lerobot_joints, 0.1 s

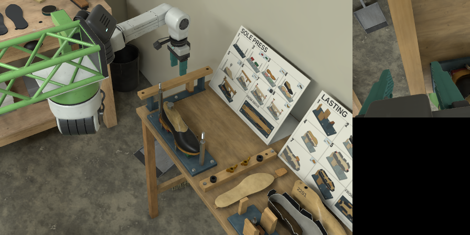R joints -65 82 82 58 -79 -93 7, 850 333 162, 0 0 -100, 1 -100 0, 60. Torso joints 423. Base. Camera 112 -933 1302, 36 62 -70, 87 -50 0
{"j1.pos": -65.0, "j2.pos": 82.1, "j3.pos": 81.8, "j4.pos": 58.4, "j5.pos": -79.0, "j6.pos": -92.5, "j7.pos": 7.2, "grip.pos": 63, "t1.pos": 422.7, "forward.pos": 0.0, "left.pos": 0.0, "turn_left.pos": 0.0}

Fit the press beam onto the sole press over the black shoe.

{"j1.pos": -64.9, "j2.pos": 80.2, "j3.pos": 82.3, "j4.pos": 57.8, "j5.pos": -77.7, "j6.pos": -91.0, "j7.pos": 7.6, "grip.pos": 63, "t1.pos": 422.6, "forward.pos": 0.0, "left.pos": 0.0, "turn_left.pos": 0.0}
